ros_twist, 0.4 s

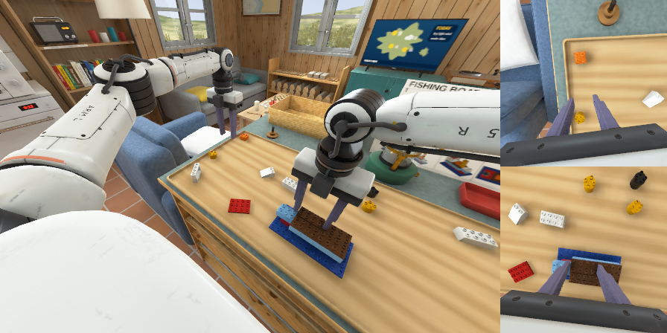R 417 66 74, 5 0 -100, -5 -100 -1, 66. L 573 484 87, 0 0 -100, 7 -100 0, 45. Base. Camera 138 50 432, 61 45 -65, 59 -80 0

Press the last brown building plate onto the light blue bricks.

right_twist: {linear: {x: 0.002, y: 0.000, z: 0.021}, angular: {x: 0.00, y: 0.11, z: 0.00}}
right_gripper: {position: 0.037}
left_twist: {linear: {x: 0.000, y: 0.000, z: 0.000}, angular: {x: 0.00, y: 0.00, z: 0.00}}
left_gripper: {position: 0.045}
cmd_vel: {linear: {x: 0.000, y: 0.000}, angular: {z: 0.000}}
